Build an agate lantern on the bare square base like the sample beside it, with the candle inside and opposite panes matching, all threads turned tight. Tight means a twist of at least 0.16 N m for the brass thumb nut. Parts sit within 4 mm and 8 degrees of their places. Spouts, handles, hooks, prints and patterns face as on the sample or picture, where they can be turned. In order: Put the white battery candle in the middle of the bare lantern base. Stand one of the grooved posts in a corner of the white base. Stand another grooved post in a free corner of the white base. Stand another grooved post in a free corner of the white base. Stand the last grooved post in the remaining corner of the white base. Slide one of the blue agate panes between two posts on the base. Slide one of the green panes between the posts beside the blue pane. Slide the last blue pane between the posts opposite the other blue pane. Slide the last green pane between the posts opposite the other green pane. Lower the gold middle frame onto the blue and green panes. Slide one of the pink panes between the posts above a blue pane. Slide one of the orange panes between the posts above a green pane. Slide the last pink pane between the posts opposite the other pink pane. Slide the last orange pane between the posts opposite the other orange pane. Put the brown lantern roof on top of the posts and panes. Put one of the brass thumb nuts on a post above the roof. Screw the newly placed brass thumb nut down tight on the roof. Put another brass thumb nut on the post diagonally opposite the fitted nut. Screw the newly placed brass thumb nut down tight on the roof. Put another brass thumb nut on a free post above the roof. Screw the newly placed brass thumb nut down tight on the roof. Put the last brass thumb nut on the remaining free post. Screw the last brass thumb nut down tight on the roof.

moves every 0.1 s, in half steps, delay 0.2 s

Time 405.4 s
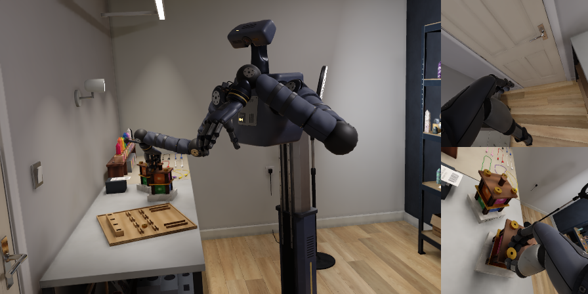C509 R398609796501600501531498595022t516528624i524566625m506565625r490543556l478542551e466577749 L497546539500600500584500555096t515512623i521394624m504394625r487393622l472396602e582543535

R500494498500480500500t500499500m500501500r500498504l500500502
R500492498500462500500r500499503l500499503
R502500500500434500500m500501500r500498507l501498506
R502508502500410500500r500500504
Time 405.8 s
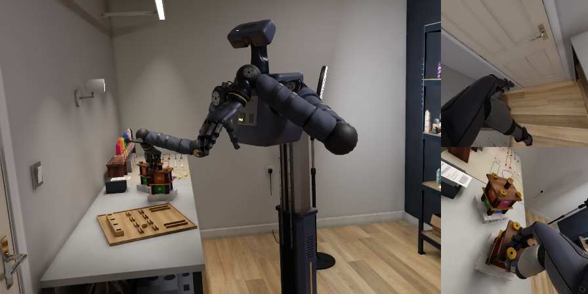C509 R398608796501600501514498599025t515527624i524567625m506567625r490542558l478541553e471579751 L497546539500600500584500555096t515512623i521394624m504394625r487393622l472396602e582543535

R501506504500400502500r500500504l500500503e593500544
R502502502500398502500r500500502l500500502
R500500502500398502500r500500502l500500502
R500500502500398502500l501499502
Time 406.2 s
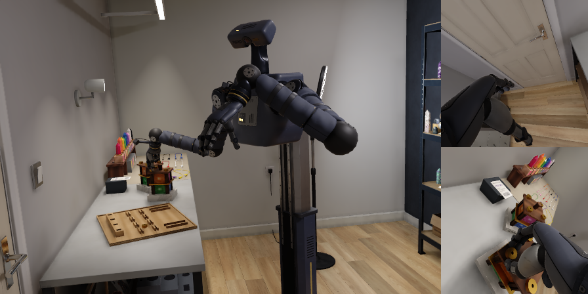C509 R398610796500600501445499584025t515527624i524567625m506567625r490541563l478540557e490579759 L497546539500600500584500555096t515512623i521394624m504394625r487393622l472396602e582543535

R498498502500400502500r500500502
R498498502500402500500r500499501
R500500502498404500500r500499501
R498500502498406502500
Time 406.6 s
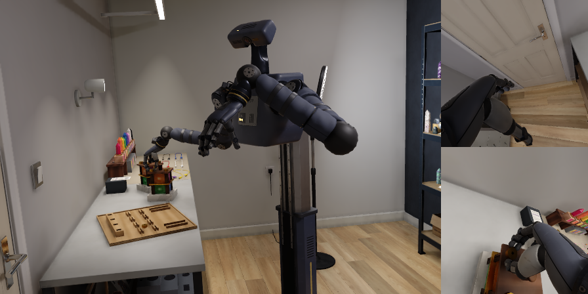C509 R398610796500600501403499523026t515527624i524567625m506567625r490541565l479539559e498570770 L497546539500600500584500555096t515512623i521394624m504394625r487393622l472396602e582543535

R498500502498406502500
R498500502500404502500
R496498499500412502500
R496498499500426500500
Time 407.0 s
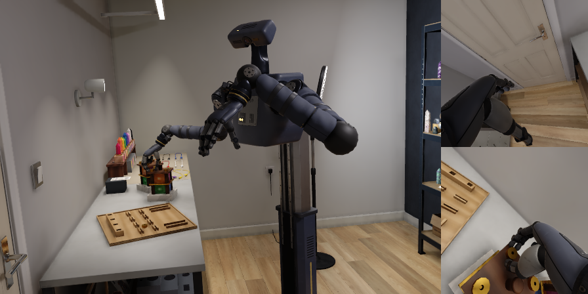C509 R398610797499600500412499453026t515527624i524567625m506567625r490540566l479539559e488560775 L497545540500600500584500555096t515512623i521394624m504394625r487393622l472396602e582543535

R500498500500452500500
R502498500500480500500t499500500
R502500500
hold
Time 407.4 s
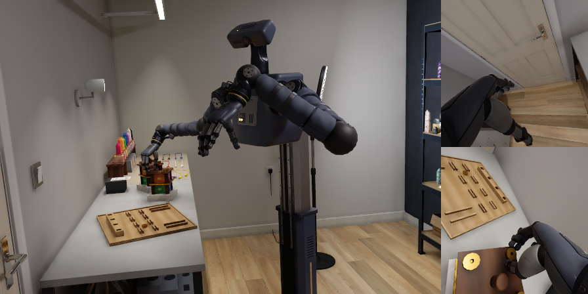C509 R397610797499600499435498424026t515526624i524567625m506567625r490540566l479539559e475554775 L497546539500600500584500555096t515512623i521394624m504394625r487393622l472396602e582543535

hold
R500500500t500505500i500496500m500496500
R502498500
Ri500496500m500496500
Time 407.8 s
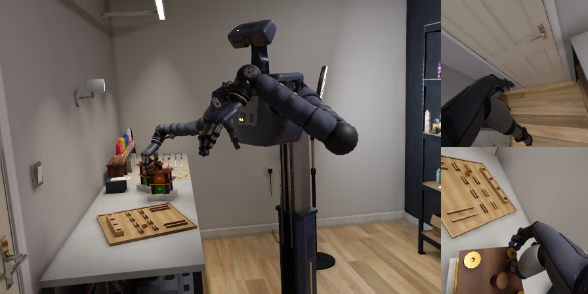C509 R398610797499600499435498424025t515527624i524566625m506567625r490540566l479539559e475554775 L497546539500600500584500555096t515512623i521394624m504394625r487393622l472396602e582543535

Rt500501500i500501500m500501500
Rt501505498i499498499m500499499
Rt501509498i499496499m500497499r500500497l500500498
R500500498500516500500t502511497i499495499m500495499
R500500498500540500500r500500497l501500497
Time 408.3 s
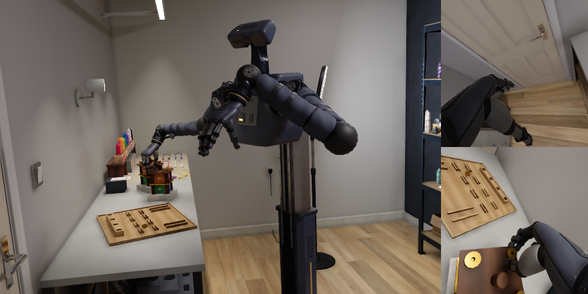C509 R398610797499600499435499424019t515530624i524564625m506564625r490540565l479539559e475554775 L497545540500600500584500555096t515512623i521394624m504394625r487393622l472396602e582543535

R502500500500566500500t501511497i499495499m500495499r500500497l501501497
R502500500500586500500r500500497
R502500498500594502500r500500497l500500498e575554479
R502500498500594502500r500500497l500500498e555558467
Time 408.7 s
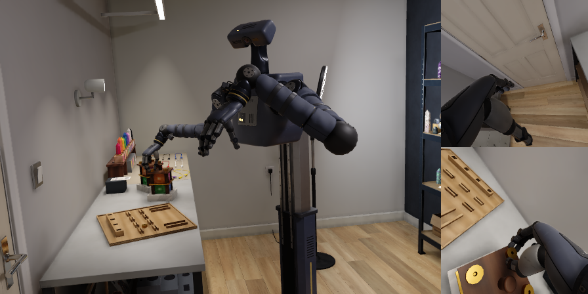C509 R398610797499600500408499461018t515531624i523564625m507563625r490540561l479540555e490561775 L497546539500600500584500555096t515512623i521394624m504394625r487393622l472396602e582543535

R500500498500594500500
R500500498500596500500r500501497l500501498e512542465
R500500498500598500500
R500500500500600500500
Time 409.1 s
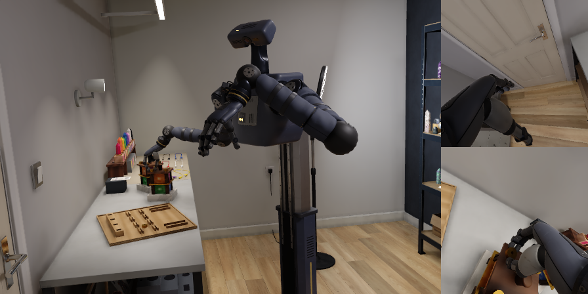C509 R398610796498600501405498530018t514531624i523564625m507563625r490540558l479540553e498572768 L497546539500600500584500555096t515512623i521394624m504394625r487393622l472396602e582543535

R498500500500602498500t502510497i499494498m499495497r499501499l500501499
R498500500500604498500
R500500500500604498500
R500500500500604498500m500496499r500501499l500501499
